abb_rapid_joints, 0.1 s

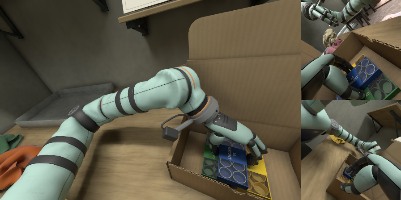R joints 80 77 -15 118 162 -94 12, 435 -146 940, -21 25 -95, 4 97 25, 26, tips 12 20 105, 18 59 105, 3 59 105. L joints 99 58 -50 115 123 -74 10, 501 8 837, 0 -13 -99, -2 99 -13, 52, tips 12 -4 105, 18 -69 106, 3 -69 106. Torso joints 44. Base. Head 31 12. Camera 314 47 1127, 66 50 -56, 46 -86 -22
T_ROB_R: MoveAbsJ [80.2,76.8,-14.8,117.8,162.4,-93.7,12.0], vmax, fine, tool0;
T_ROB_R: g_MoveTo 26.0;
T_ROB_R: Set_thumb [12.3,20.1,104.7];
T_ROB_R: Set_index [18.1,58.9,105.3];
T_ROB_R: Set_middle [3.2,58.5,105.3];
T_ROB_L: MoveAbsJ [98.9,58.2,-50.2,114.8,122.9,-73.7,9.5], vmax, fine, tool0;
T_ROB_L: g_MoveTo 52.0;
T_ROB_L: Set_thumb [12.3,-4.1,104.6];
T_ROB_L: Set_index [17.6,-68.6,105.6];
T_ROB_L: Set_middle [3.5,-68.9,105.7];
Set_torso [43.6];
Set_base [0.0,0.0,0.0];
Set_head [30.5,12.4];

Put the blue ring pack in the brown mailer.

T_ROB_R: g_MoveTo 26.1;
T_ROB_R: Set_thumb [12.5,19.7,104.4];
T_ROB_R: Set_index [18.1,59.3,105.4];
T_ROB_R: Set_middle [3.1,59.3,105.0];
T_ROB_L: g_MoveTo 66.0;
T_ROB_L: Set_thumb [12.3,-0.1,104.6];
T_ROB_L: Set_index [17.6,-77.3,105.6];
T_ROB_L: Set_middle [3.5,-77.6,105.7];
